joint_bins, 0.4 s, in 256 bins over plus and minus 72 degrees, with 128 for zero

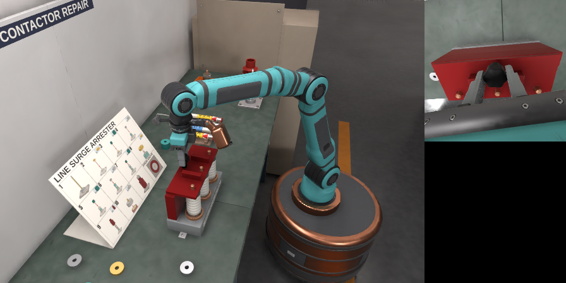R joints -30 18 66 0 96 -141, 729 388 207, 0 0 -100, -16 -99 0, 36. Camera 642 1196 878, -1 -80 -60, -100 2 -1

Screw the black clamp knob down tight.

128 128 128 128 127 212 1
